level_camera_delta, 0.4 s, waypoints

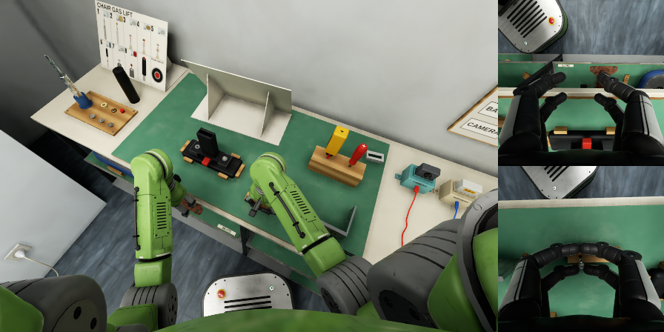R 48 766 289, -1 100 1, -89 -1 45, 0, tips 18 -8 130, 18 5 130, -18 11 131, -18 -10 131. L -235 740 281, 0 100 0, -89 0 46, 46, tips 18 31 147, 18 -31 147, -18 -31 147, -18 31 146. Base. Camera 814, 0 86 50, 100 0 0

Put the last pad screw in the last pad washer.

R480447514500500500501t500501500i500499499m500496498r500504498 L500496500500500500501t500500500i500499500m500499500r500501500 B500500500
